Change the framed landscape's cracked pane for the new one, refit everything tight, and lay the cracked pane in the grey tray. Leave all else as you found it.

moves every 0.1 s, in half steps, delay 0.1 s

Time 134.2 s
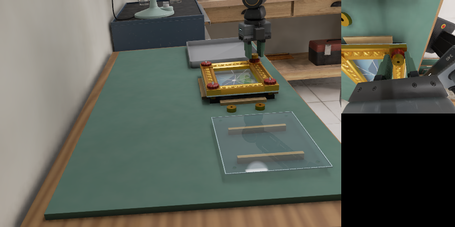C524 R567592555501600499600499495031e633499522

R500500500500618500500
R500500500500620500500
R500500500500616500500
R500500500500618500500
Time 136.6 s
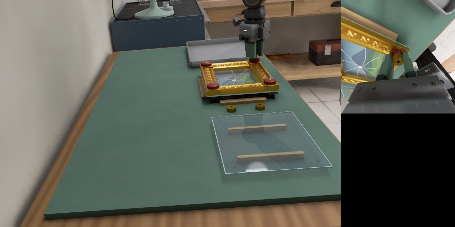C524 R567591555501600499569500572025e633499522

R500490500
R500490500500500500500
hold
R500496500
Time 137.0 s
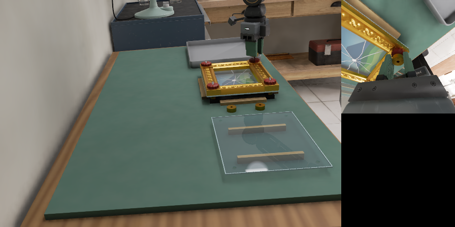C524 R567589555501600499566500575025e633499521

hold
hold
hold
R494500514500516500500
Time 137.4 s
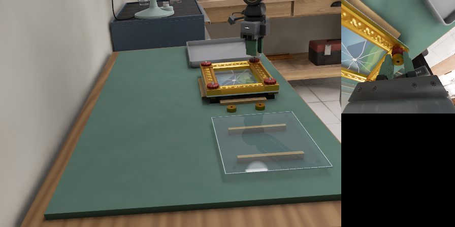C524 R567589555501600499566500575025e634499521

R484500527500536500500
R472500547500562500500
R463500560501582501500
R462508563501584501500
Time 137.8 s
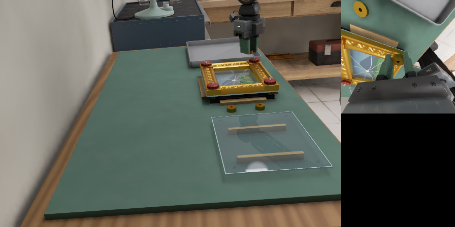C524 R561589564501600499592500540025e628502526

R467522556500574500500
R479546537500550500500
R489564518501524501500
R497562505501508501500
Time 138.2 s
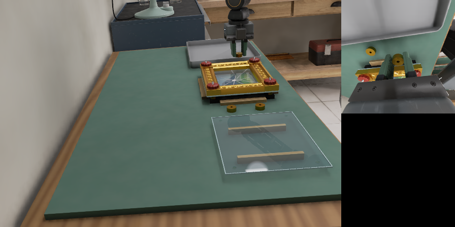C524 R556599573500600499600500501025e620508533

R500552500
R500534500
R500518500
hold
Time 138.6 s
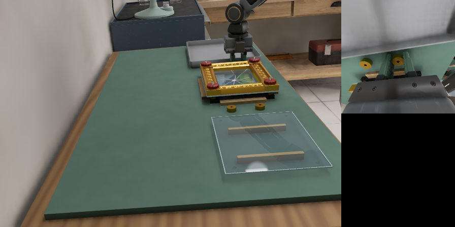C524 R556607573500600499600500500025e617511535

R501500499500500500519
hold
hold
hold
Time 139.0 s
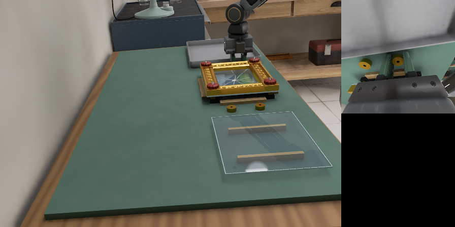C524 R556607573500600499600500500034e617511535

hold
hold
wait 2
R500486500
R500470500
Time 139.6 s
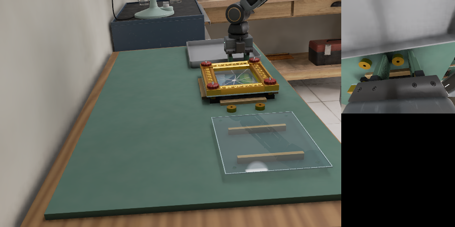C524 R556607573500600499600500500044e618510535

R500446500
R500428497
R504428486
R508440466500500500516
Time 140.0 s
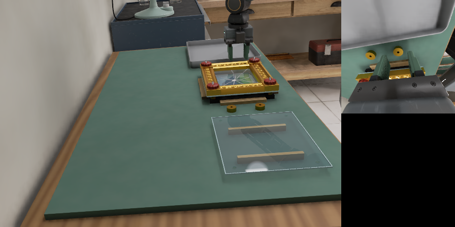C524 R556594572500600499600500500044e623506531

R515464441
R519484419
R522496408499500499500
R523498405
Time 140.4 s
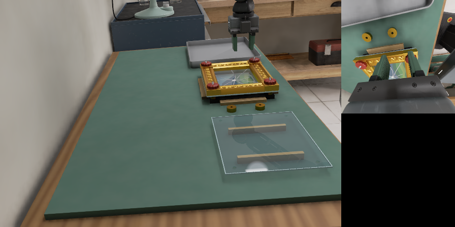C524 R560587558500600500600500500054e630500522

R523500402
R524502404
R521510415
R517522429
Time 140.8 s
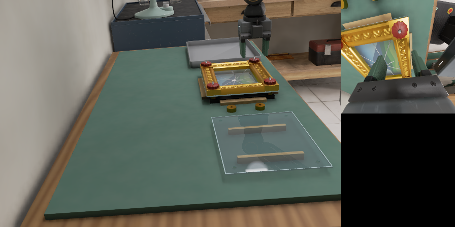C524 R565587537500600500600500500060e637496514

R511536452
R506546476
R500544492
R499534499
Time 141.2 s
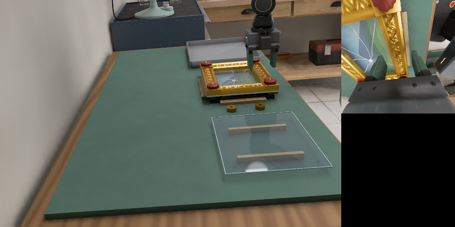C524 R567595528501600499600499500060e635497513

R500522500
R501512501
R500504500
hold
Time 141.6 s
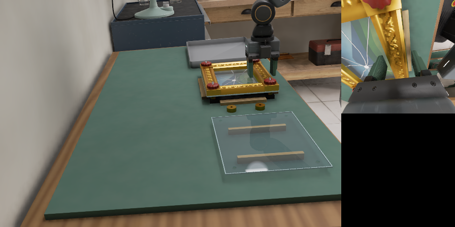C524 R567599528501600499600499500060e633498514

R500500500500500500460
R500500500500500500460
R500500500500500500460
R500500500500500500460
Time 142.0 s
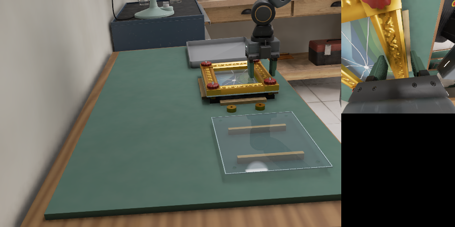C524 R567599528501600499600499500047e633498514

R500500500500500500460
R501500501500500500490
R500500500500500500490
R500500500500500500490
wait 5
R500494500
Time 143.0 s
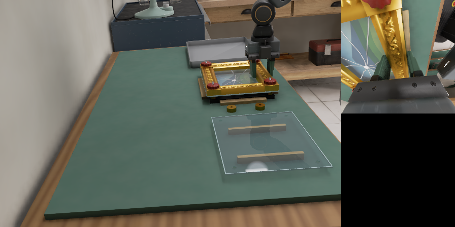C524 R567599528501600499600499500041e633498514

R500490500
R499480501
R499472501
R500466500
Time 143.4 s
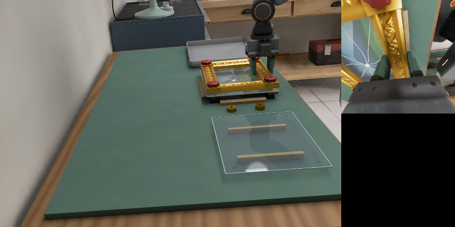C524 R567596528501600499600499500041e635497514

R500468500
R500470500
R500472500
R500478500
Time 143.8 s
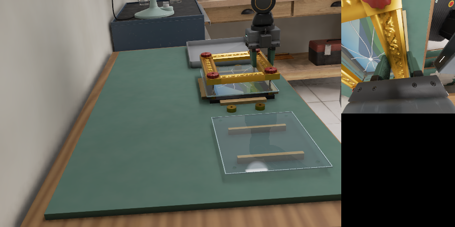C524 R567590528501600499600499500041e639496513

R500484500
hold
hold
R500498500500500503500
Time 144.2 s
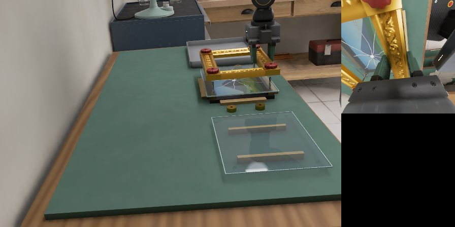C524 R567588528501600499600499500041e640496513

hold
hold
hold
R485498498
R466498495
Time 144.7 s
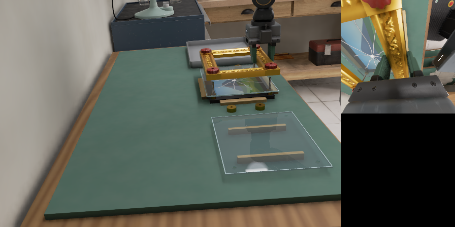C524 R567588528501600499600499500041e639496513

R441500491
R421498487
R412498485
R406498485
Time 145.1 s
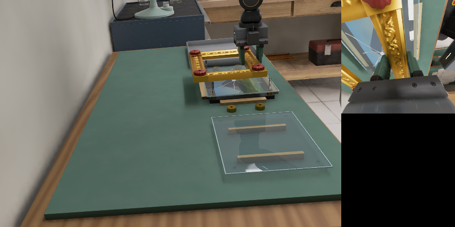C524 R553588526501600499600499500041e626501514

R403498484
R403498484
R403496484
R402496486
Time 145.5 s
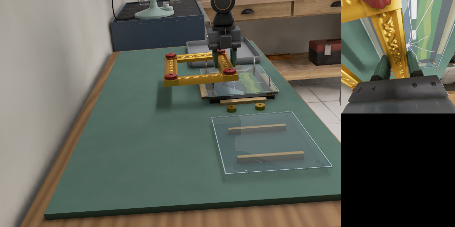C524 R532588522501600499600499500041e609511514

R404498486
R406500485
R421514487
R440530489
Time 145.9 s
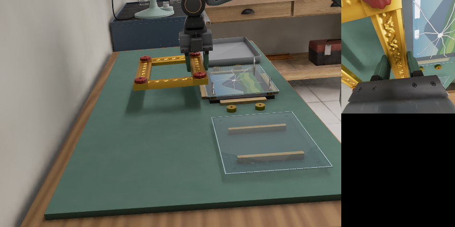C524 R512588519501600499600499500041e594528513

R463550495
R483566499
R496562501
R499550501
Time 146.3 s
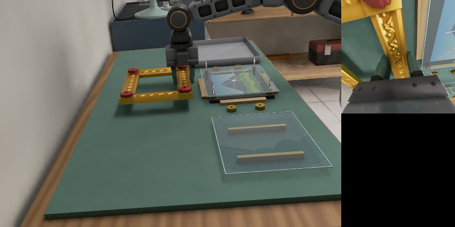C524 R505601517501600499600499500041e588538513

R500530500
R500512500
R500502500
R500500500500500500517
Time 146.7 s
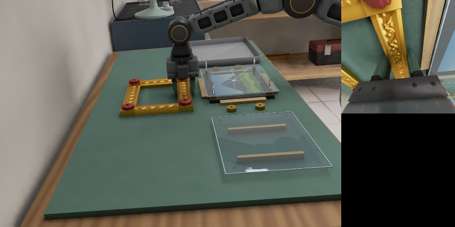C524 R505607517501600499600499500041e588539513

hold
hold
hold
hold
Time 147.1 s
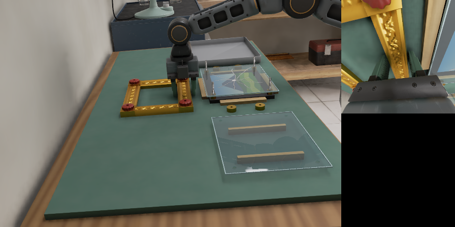C524 R505607517501600499600499500056e588539513

hold
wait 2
R500490500
R500476500
R500454500
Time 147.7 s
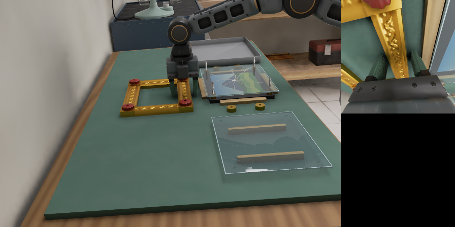C524 R505605517501600499600499500058e588538513

R500440500
R500434500
R501436501
R501450501
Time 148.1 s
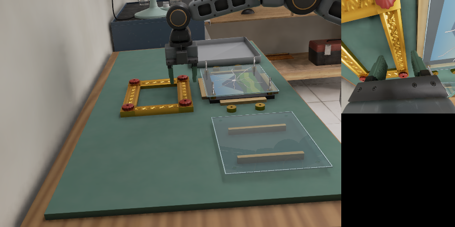C524 R505592517501600499600499500058e589536513

R500468500
R500486500
R500496500
hold
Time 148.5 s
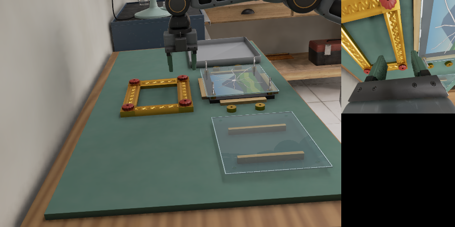C524 R505586517501600499600499500058e589536513

hold
B499500500
B491500500
B477500500
B462500500
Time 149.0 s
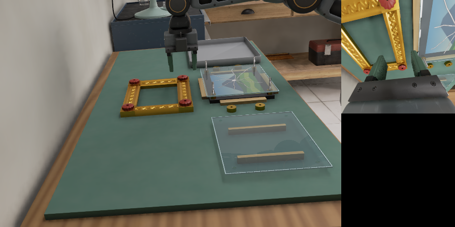C524 R507587517501600499600499500058e594536512

B452500500
B447500500
B448500500
B456500500
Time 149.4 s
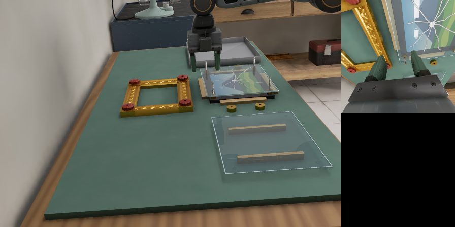C524 R528586511501600499600499500058e615536505

B468500499
B484500499
hold
hold
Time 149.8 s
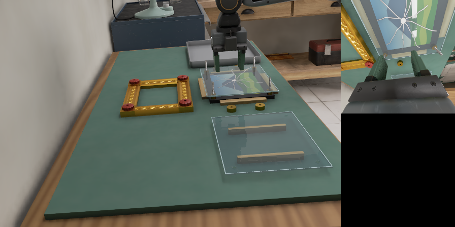C524 R539586507501600499600499500058e623536503

hold
hold
hold
R507500505501502507487
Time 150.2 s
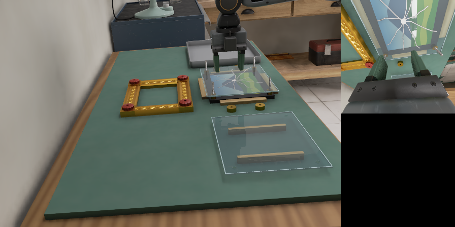C524 R538586508501600499600499500058e623536503

R518498511505502517500
R529494517510502526500
R537494521512500532500
R544494525513498539500
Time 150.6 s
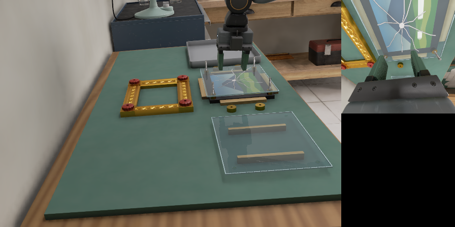C524 R544586511483598505598518499045e636518502

R554494530514496546500
R556492530513496547500
R558492529510496547500
R556494527509494549500
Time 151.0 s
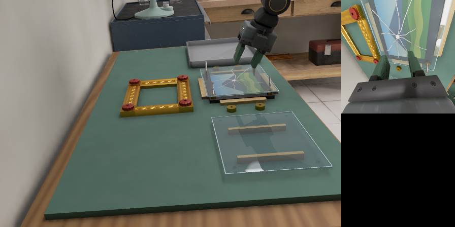C524 R554584517453587513588547504045e657502502

R555494526507492550500
R552502526504492550500
R550510523500492551500
R544518520494490553500
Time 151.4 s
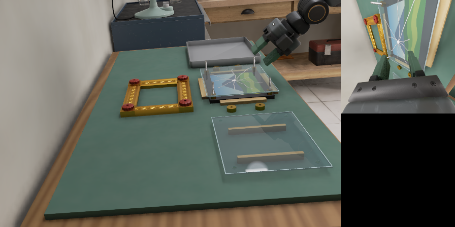C524 R566583523423562512564576511045e669497504

R543524518490490555500
R540526515487492552500
R539526514483494550500
R532520512485496540500
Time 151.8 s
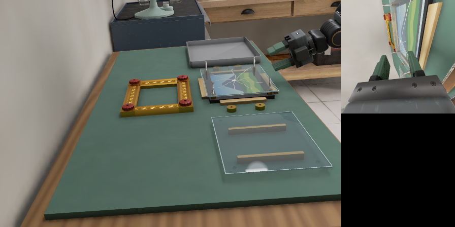C524 R576588527404528503528596506045e661501511

R522514510490498525500
R512508505494498514500
hold
hold
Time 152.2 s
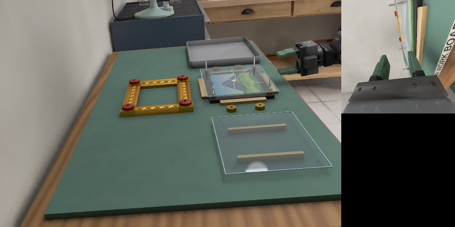C524 R580591528401511500511599499045e655505516

hold
hold
R500500500
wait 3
R494506500
R489514499
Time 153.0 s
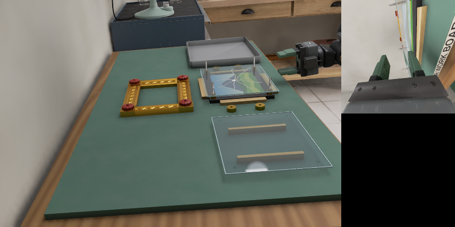C524 R580592528401511500511599499045e655506517

R482522500
R477524502
R474518501
R475510499
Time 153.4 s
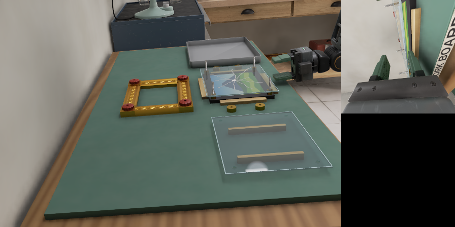C524 R575596528401511500511599499045e649510518

R476502497
R476500500
R477500502
R477498502
